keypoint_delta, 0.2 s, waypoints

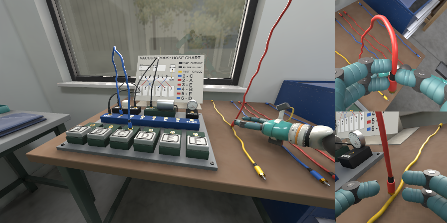R 282 208 392, -47 20 86, 88 20 43, 25, tips 0 -22 130, 12 21 130, -12 20 130. L 235 -206 289, 66 72 21, 48 -20 -85, 3, tips 0 13 130, 12 -6 133, -12 -9 130. Base. Head 0 23. Camera 251, 0 39 92, 100 0 0

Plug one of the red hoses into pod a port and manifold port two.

R492502514497502498505503501t500500500i500500500m500501500 L500500500498500504502498496t500489493i500511492m500508495 B500500500
